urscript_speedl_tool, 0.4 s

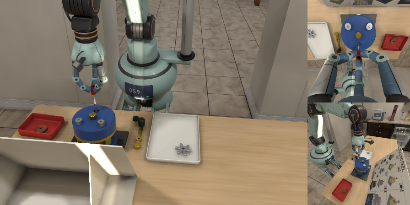R -179 443 723, -1 100 0, -81 -1 59, 10, tips 0 -14 146, 12 6 146, -10 6 146. Base. Camera 661, 0 57 82, 100 0 0

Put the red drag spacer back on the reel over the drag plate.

speedl(in_tool([-0.002, 0.001, 0.025, 0.00, 0.00, 0.00]), a=5)
rq_move(255)
set_thumb([0.000, 0.000, 0.000])
set_index([0.000, 0.000, 0.000])
set_middle([0.000, 0.000, 0.000])
set_base([0.000, 0.000, 0.000])
